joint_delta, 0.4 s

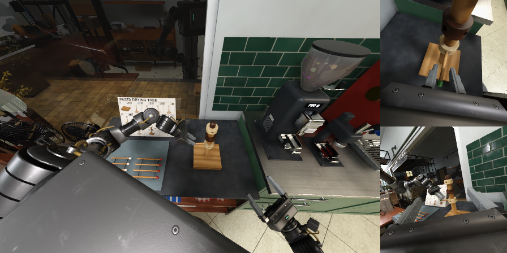R joints 22 55 -89 117 36 25 -144, 373 -130 1092, 48 84 24, 87 -50 0, 110. L joints 24 43 -27 103 -65 -15 -131, 509 222 992, 33 -62 -71, -88 -47 1, 28. Torso joints 917. Base. Camera 120 36 1610, 58 31 -75, 47 -88 0

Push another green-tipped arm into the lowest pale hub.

R500501500501500499500500 L359628628647550457710500 B500500500
